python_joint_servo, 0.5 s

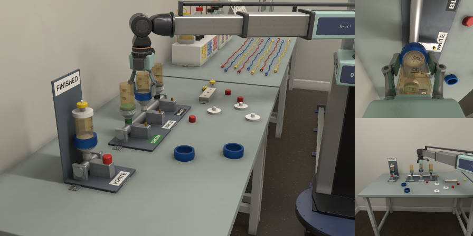R joints 59 92 216 216 0 -92 115, 511 -763 117, 0 0 -100, -11 99 0, 59. Torso joints 605. Base. Camera 1717 -230 560, -88 -30 -38, -32 95 0
arm.servo_j([1.028, 1.604, 0.216, 0.216, 0.001, -1.606, 2.008])
arm.gripper.move(0.059)
torso.move(0.605)
base.move(0.000, 0.000, 0.000)

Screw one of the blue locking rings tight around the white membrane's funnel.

arm.servo_j([1.027, 1.604, 0.216, 0.217, 0.002, -1.605, 2.939])
arm.gripper.move(0.070)
